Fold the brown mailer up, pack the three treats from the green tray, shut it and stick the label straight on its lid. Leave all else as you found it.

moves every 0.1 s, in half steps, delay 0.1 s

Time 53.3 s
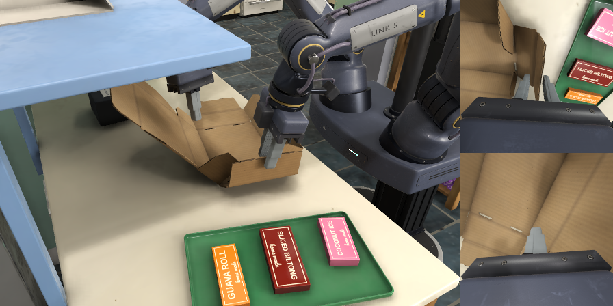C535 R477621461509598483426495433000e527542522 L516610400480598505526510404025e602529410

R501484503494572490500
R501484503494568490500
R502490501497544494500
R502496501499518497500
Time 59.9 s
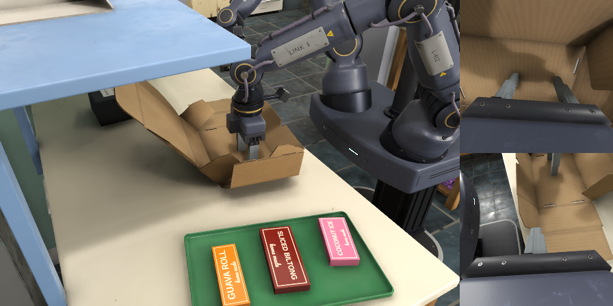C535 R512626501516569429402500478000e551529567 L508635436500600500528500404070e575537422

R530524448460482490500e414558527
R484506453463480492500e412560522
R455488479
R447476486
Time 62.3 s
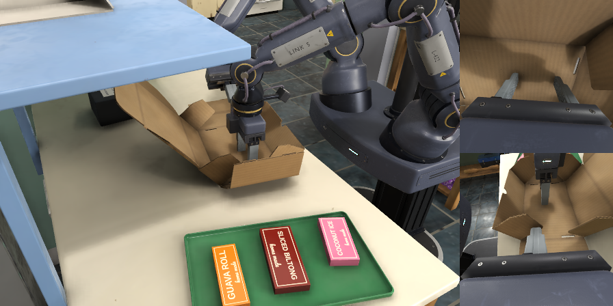C535 R503624479525556421405496468000e533538562 L508635436500600500528500404070e575537422

R492482541528454555540
R489482542528452555540
R489482542528452553532
R486482540528454553500
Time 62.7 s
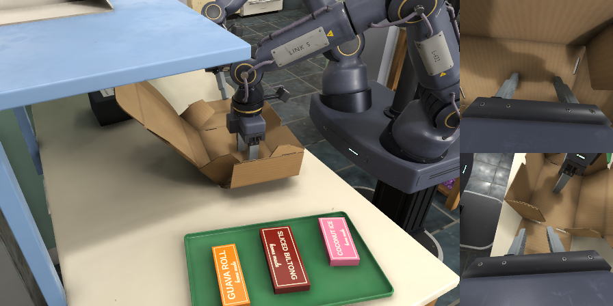C535 R501620487521578441427472437046e542532560 L508635436500600500528500404070e575537422

R484484539528454555500
R480494534527454552500
R474502532528454553500
R467512528528454553500
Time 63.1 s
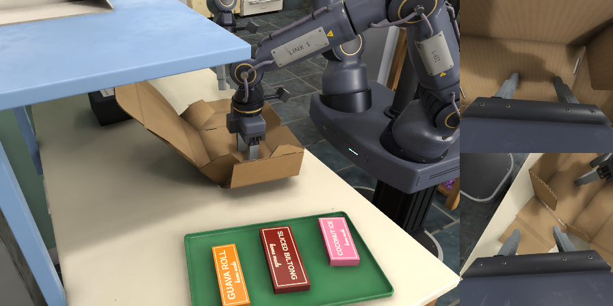C535 R497617495504592462464466413064e550527559 L508635436500600500528500404070e575537422

R465518524526454554500
R462522521526454554500
R463524519527456552500
R468538517522466541500
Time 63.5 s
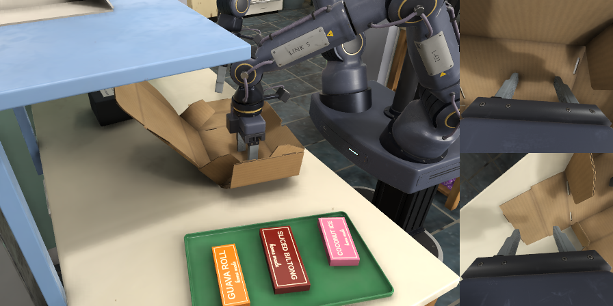C535 R490621501478595477506478403064e553525559 L508635436500600500528500404070e575538422

R476548515515476528500
R488536510506488514500
hold
hold
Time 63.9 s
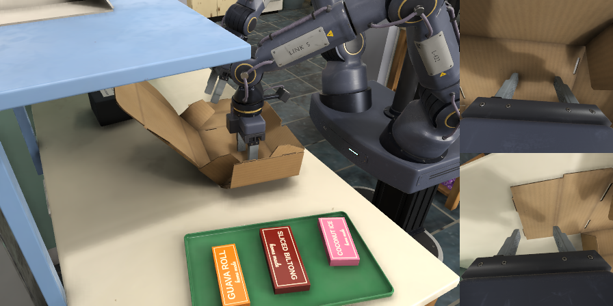C535 R484629503462591482528492404064e551526556 L508635436500600500528500404070e575537422

hold
R500518500 L503518499
R499534502 L503520499
R500532500 L503524499
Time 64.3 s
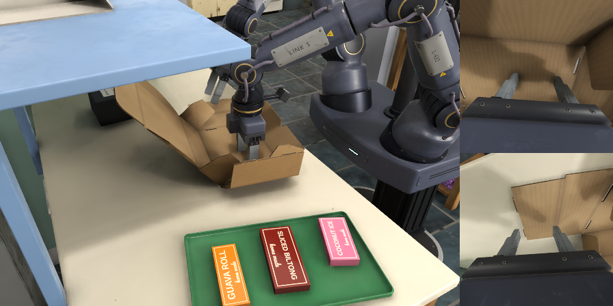C535 R484630504461590481528492404064e550526555 L508635436500600500528500404070e575538422

R503516495 L503526499
R505504487
R506504480
R506504480e493504496
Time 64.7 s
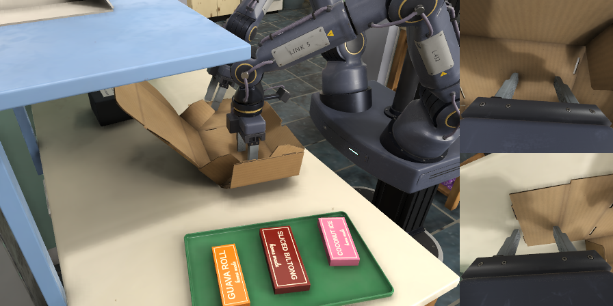C535 R484634503461590482528493404065e547527553 L508635436499600500528500404070e575538422

R506502485e495504502
R505498487
R505492487
R505486487
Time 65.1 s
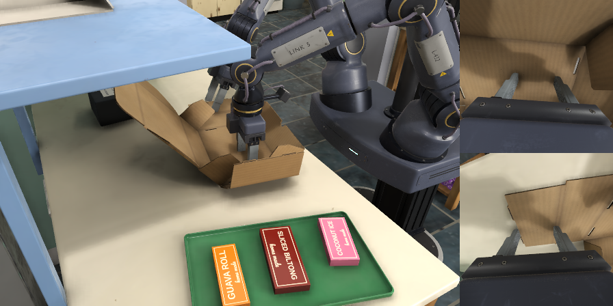C535 R484634502461590483527494404066e547527552 L508635436500600500528500404070e575538422

R506480485
R507476483
R508474481
R508470477
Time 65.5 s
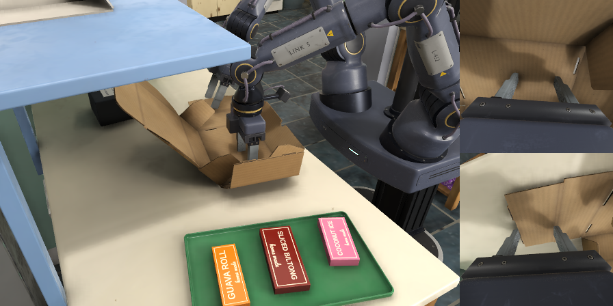C535 R485631502461591483527494404066e549526554 L508635436500600500528500404070e575538422

R509468471
R511466465
R512468459496498500500
R515472454 L503520499
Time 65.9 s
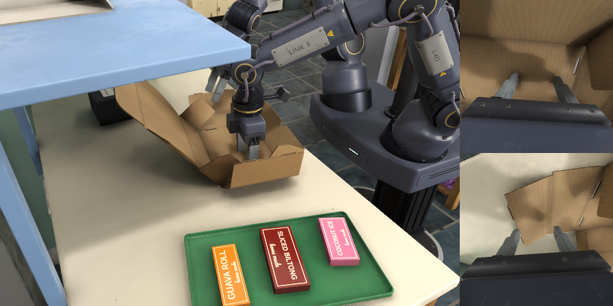C535 R485624500461590484527495404066e551525555 L508635436499600500528500404070e575538422

R515478449 L503516499
R514484451
R513488453
R514494456
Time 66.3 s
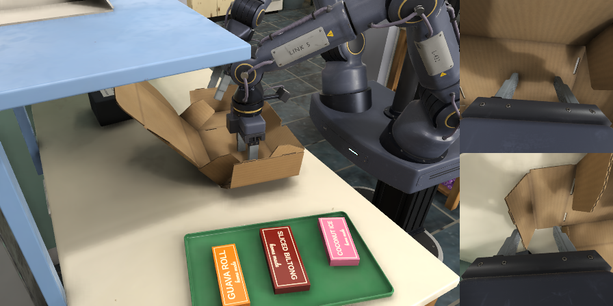C535 R488619491461590483528494404064e552525553 L508635436500600500528500404070e575538422

R512494464
R502474501
R492454537
R490460540 L503514499
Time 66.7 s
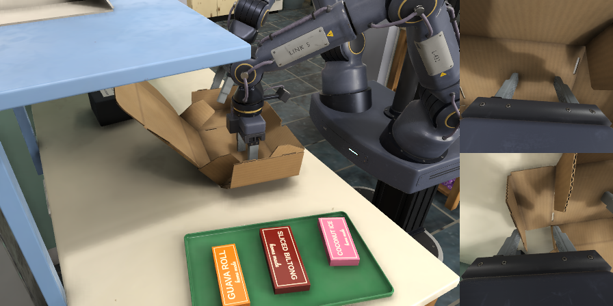C535 R489617485461590482528493404064e552524551 L508635436500600500528500404070e575538422

R498482517
hold
hold
hold
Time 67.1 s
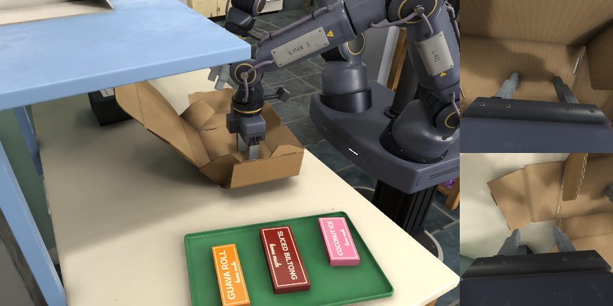C535 R488612491461590482528492404064e555524555 L508635436500600500528500404070e575538422

hold
R502500501
R501500503
hold
R500500500
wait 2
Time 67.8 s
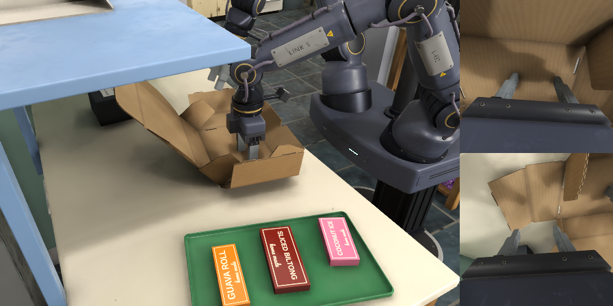C535 R488612491461590482528493404064e555524555 L508635436500600500528500404070e575538422

R504496497495526488540
R505492494491554475540
R506490492489568469540
R506490492487570468540
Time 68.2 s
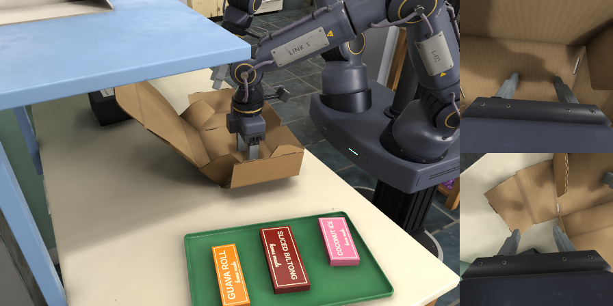C535 R488611490468594486503487401064e554524553 L508635436500600500528500404070e575538422

R507490490486568470540
R507490490486568470500
R508490489489568469500
R508490489489568469500
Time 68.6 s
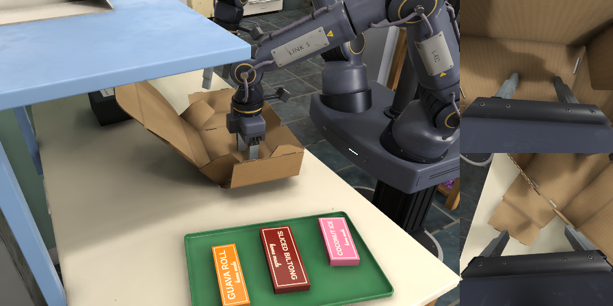C535 R490609488482598490454483413109e550525549 L508635436500600500528500404070e575538422

R509492487487570468500
R508492489486568470500
R507494486488568471500
R508496480488564471500
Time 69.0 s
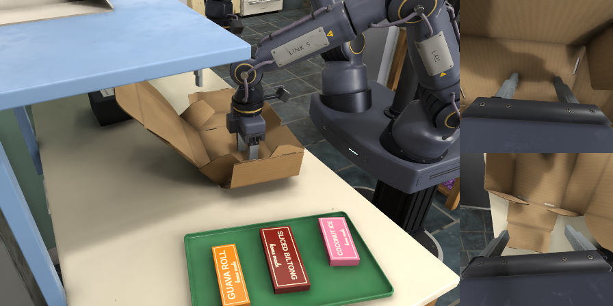C535 R491608486498599486416491447109e547526545 L508635436500600500528500404070e575537422

R513506457492544480500e479510484
R518516440496522491500
R516514452
R508506480
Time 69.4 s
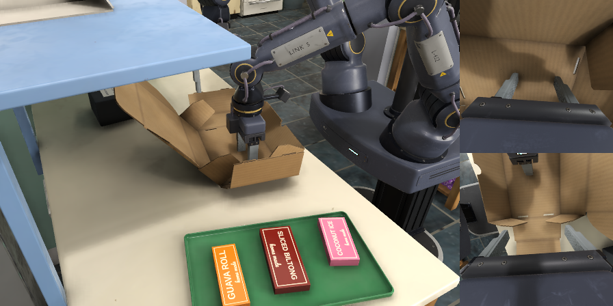C535 R494610477506598481404500472109e543528542 L508635436500600500528500404070e575537422

hold
hold
R501512498
R502524496
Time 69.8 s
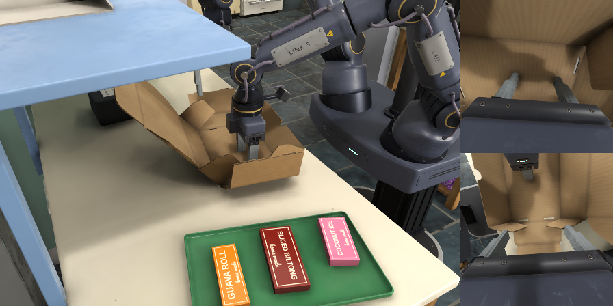C535 R494610476505598480404500472109e543528541 L508635436500600500528500404070e575537422

R503528499
R501520498
R504516493
R506514485
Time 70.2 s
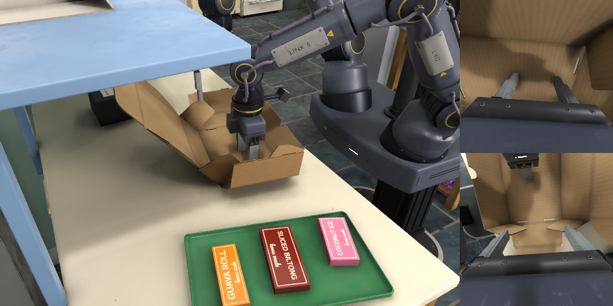C535 R494613475504598480404498472109e542528540 L508635436499600500528500404070e575537422

R509516482
R509516482 L503506499502500501460
R508516489 L500464500505500503460
L499414502511498508460e547474479
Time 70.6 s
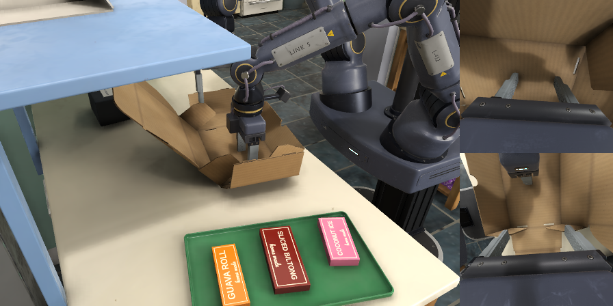C535 R495613471504598479404498472109e542529538 L508635436499600500528501404070e575537422

L496372503513498514500e564464477
L502372496513498514500e564468482
L506392467514500512460
L513420432516500513460
